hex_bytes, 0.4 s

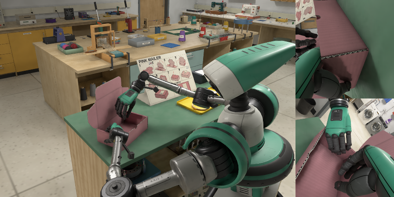R -112 638 1140, -23 97 -3, -56 -16 -81, 12, tips 17 30 126, 21 56 126, 4 57 125, -12 57 122, -28 59 110. L -186 704 1022, -68 62 39, -49 1 -87, 9, tips 12 -36 124, 21 -59 124, 4 -60 125, -13 -61 121, -27 -61 109. Base. Camera 734, 0 43 90, 100 0 0

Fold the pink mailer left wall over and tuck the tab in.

80F7466DC80880A882EA27FC7F57FD80A82080980182680A80081C8007FF8288006CD8037027F5A68812D6480083A8018017D07F78007C48068007D48007FE7C8800800800800
